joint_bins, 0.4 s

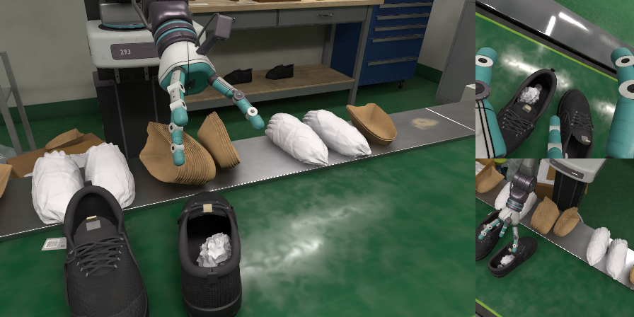R joints -2 46 105 -23 96, 613 20 1028, 79 3 -61, -3 -100 -8, 119, tips 0 -69 123, 59 34 123, -59 34 123. Torso joints 715. Camera 1000 -94 1230, -80 33 -51, 37 93 1

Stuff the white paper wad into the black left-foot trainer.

done
